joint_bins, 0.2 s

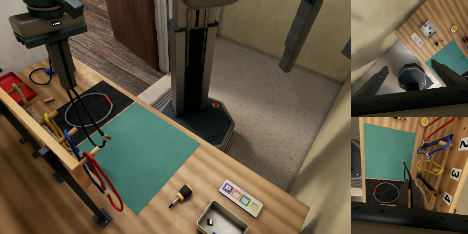R joints 87 81 -70 113 87 -105 -3, 482 -544 362, 8 -12 -99, 55 -82 15, 6. L joints 113 -2 -98 52 -67 97 -127, 695 -54 480, 0 0 -100, 0 -100 0, 128. Torso joints 791. Camera 960 -403 724, -62 17 -76, 28 96 -1

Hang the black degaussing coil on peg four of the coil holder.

131 131 132 118 126 123 113 0 128 128 128 128 128 128 128 255 128
